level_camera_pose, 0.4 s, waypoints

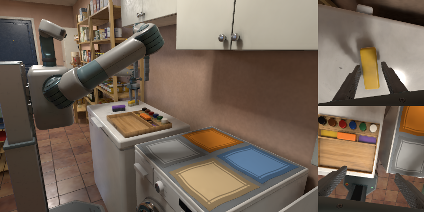R -103 158 1189, 0 100 0, 50 0 -87, 128. L -233 462 1831, 0 100 0, 76 0 -65, 55. Base. Camera 505, 0 27 96, 100 0 0
R474539547500600500550500413128 L442615708500600500576500435055 B500500500

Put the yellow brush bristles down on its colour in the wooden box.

L442615708500600500576500435049
